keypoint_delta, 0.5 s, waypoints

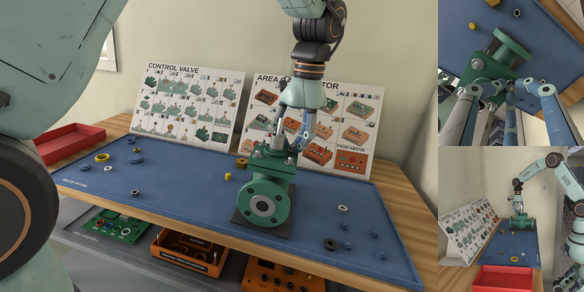R 187 215 518, 0 100 0, 97 0 -24, 18, tips 0 -17 147, 14 9 146, -16 8 147. Base. Camera 1238, 3 41 91, 100 -6 0

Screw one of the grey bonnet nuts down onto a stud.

R500500500520500502480500499t500511495i487492493m515491492
